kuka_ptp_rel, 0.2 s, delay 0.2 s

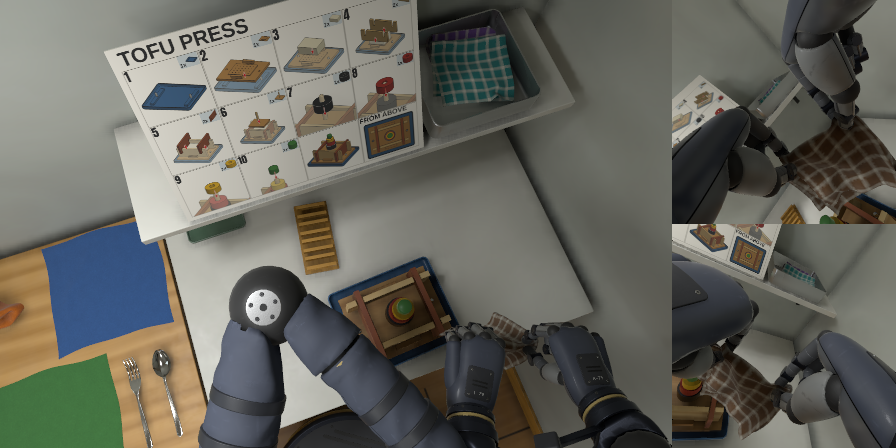R joints 48 31 -22 138 49 -107 47, 450 -121 403, 15 23 -96, 95 25 21, 0, tips 15 39 123, 16 54 125, 6 44 66, -10 42 59, -21 41 53. L joints 101 7 -91 128 42 -115 108, 437 -38 400, 45 6 -89, -89 2 -45, 0, tips 16 -41 124, 16 -57 125, 7 -44 66, -10 -42 58, -21 -41 53. Torso joints 795. Base. Camera 324 149 1180, 29 7 -96, 25 -97 1

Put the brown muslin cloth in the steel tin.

R: PTP_REL {A1 0.35, A2 -0.11, A3 0.07, A4 1.22, A5 0.24, A6 -0.98, A7 0.88}
L: PTP_REL {A1 0.20, A2 -0.37, A3 0.42, A4 0.97, A5 0.43, A6 -1.25, A7 0.70}
SET_base({forward 44.2, left 0.0, turn_left 0.03})
